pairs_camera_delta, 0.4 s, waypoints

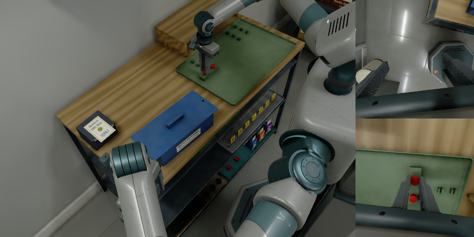R 127 -227 1466, 8 61 79, -67 -55 49, 20. L -78 244 851, 8 61 79, 39 -75 54, 128. Base. Camera 1087, -8 -61 -79

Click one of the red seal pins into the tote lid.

R: position x=-10 y=-30 z=-87 rotation rx=+0.0 ry=+0.0 rz=+0.0 grip=-20 | L: position x=+0 y=+0 z=+0 | base forward=+0 left=+0 turn_left=+0.0
